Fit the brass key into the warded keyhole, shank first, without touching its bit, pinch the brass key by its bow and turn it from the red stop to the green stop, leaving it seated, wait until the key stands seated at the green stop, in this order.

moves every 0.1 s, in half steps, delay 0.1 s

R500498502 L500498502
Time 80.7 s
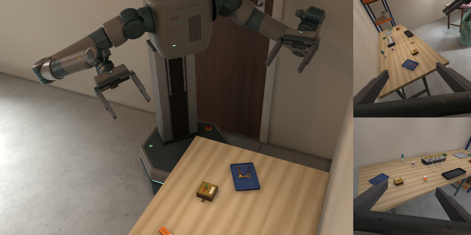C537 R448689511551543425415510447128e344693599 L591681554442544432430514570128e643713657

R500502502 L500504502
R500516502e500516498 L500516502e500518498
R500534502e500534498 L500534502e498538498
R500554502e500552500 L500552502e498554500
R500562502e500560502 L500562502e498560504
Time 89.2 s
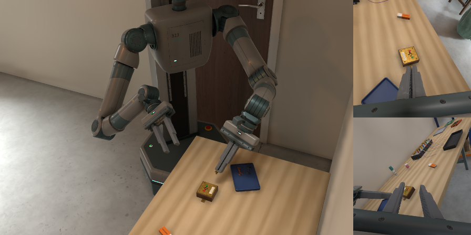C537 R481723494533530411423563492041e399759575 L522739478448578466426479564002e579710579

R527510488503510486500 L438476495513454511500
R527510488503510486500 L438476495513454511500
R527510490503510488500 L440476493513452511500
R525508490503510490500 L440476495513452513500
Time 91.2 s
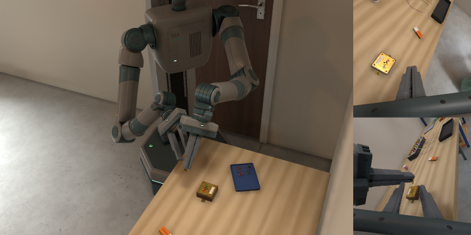C537 R492728488525529408436576506041e421768576 L493729474467580449411456489002e558706575

hold
R503502492500500500469
R503506484498500502500
R504508474
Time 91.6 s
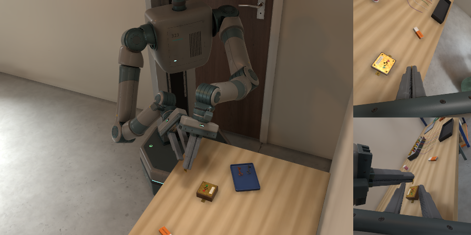C537 R492728487525529408436576506020e421768576 L493729473467580449411456489002e558706575

R504508472498500504500
R504504476
R504502480
R503500486
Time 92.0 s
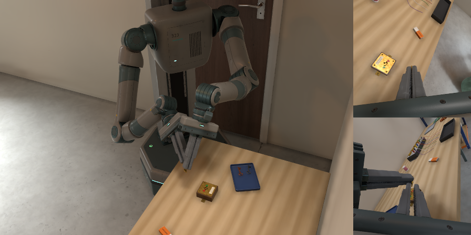C537 R493730482525528407435575506009e421767575 L493729473467580449411456489002e558706575

R501500490e504498498
R502498494e504500498
Re504500500
hold
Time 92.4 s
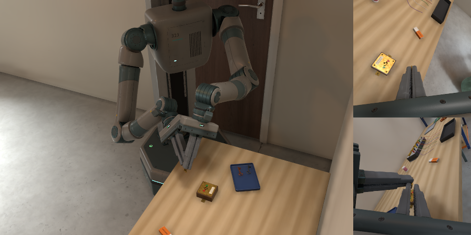C537 R493730480525528407435575506009e421767575 L493729473467580449411456490002e558706575

hold
R500498502500500500491
hold
hold
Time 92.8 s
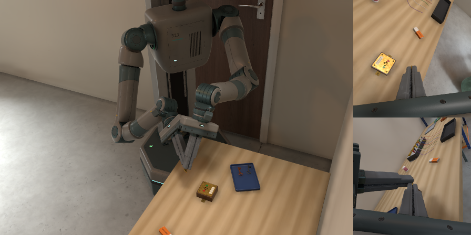C537 R493730480525528407435575506002e421767575 L493729473467580449411456490002e558706575

hold
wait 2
L502498504500500500512
hold
R502496502
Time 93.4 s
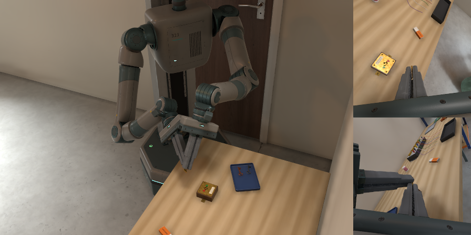C537 R493730480525528407435575506002e421767575 L493729473467580449411456489015e558706575

hold
L506490504
L511478507
L517464511500500500540
L521454514500500500540
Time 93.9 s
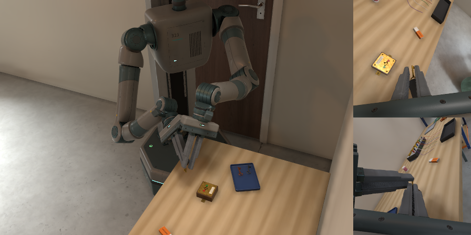C537 R493730480525528407435575506002e421767575 L494728474467580450411456489014e558706575

L519456514500500500530
L513470509
hold
hold
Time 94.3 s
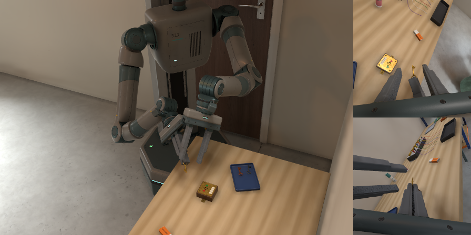C537 R493730480525528407435575506002e421767575 L496722475467580449411456489056e561703574

hold
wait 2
L513480507498502500500
L525464512496502498500
L542458522488506495500
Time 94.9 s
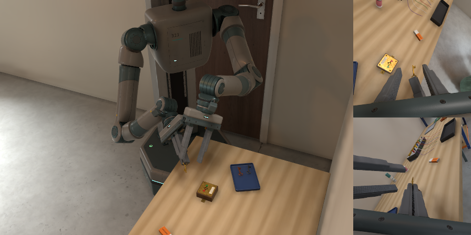C537 R493730480525528407435575506002e421767575 L497721476467580450411456490056e562703574

L552470532483508491500
L557496543475512486500
L560518549469516481500
L560536555464518479500
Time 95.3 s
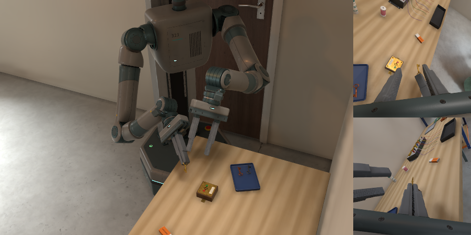C537 R493730480525528407435575506002e421767575 L503716479468577445409459495056e571706576

R500500502 L560542557462520479500e594588558
R497512494504500500500 L559544559462520479500
R493524483508502499500 L556542557464520479500
R494530473516504497500 L550538552467518481500
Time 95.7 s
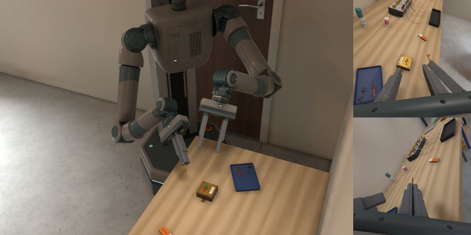C537 R493730480525528407435575506002e421767575 L513722487471568433405471512056e587719585

R498528472524506496500 L540532545473516484500
R508518477535510495500 L528520530483510489500
R516508481543512493500
R519498486547512494500e588454433 L505500506496502498500
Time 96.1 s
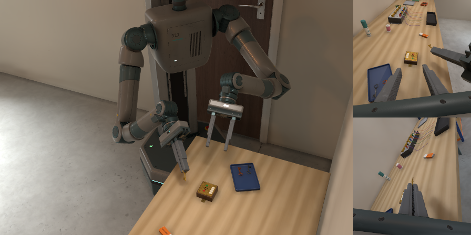C537 R492736475523539411437575517002e424765571 L522729496471558424405486526056e599729595

R521496488549512492500
R523494490549512492500
R523492490549514492500
R525492490549514494500 L500498502
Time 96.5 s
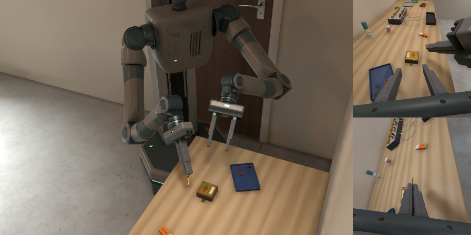C537 R495736472519561423442570541002e438757560 L522729496471557423405487527056e600729596

R525492490549514494500
R525492492547512492500
R525490492547512492500
R525488494547512492500e538414447
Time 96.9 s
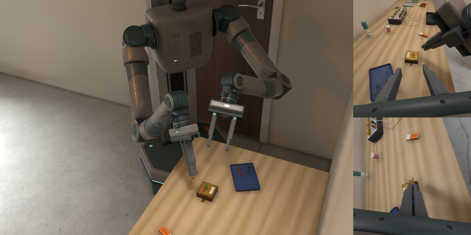C537 R500735470517579441449558563002e450745551 L522729496471557423405487527056e600729596

R527488492547512492500e501398438
R525488492547512492500e479390436
R523488494547514492500e481388442
R523486494549514490500e498388452
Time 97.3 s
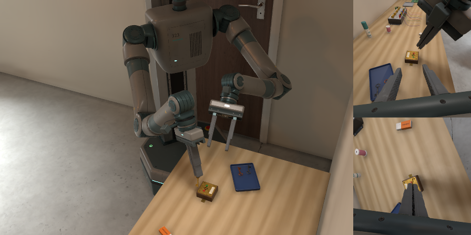C537 R504734469517592464456540580002e454730541 L522729496471557423405487527056e600729596

R523486494547514490500e517394461
R525484492547512490500e535394471
R525486494543512491500
R522492496537510493500
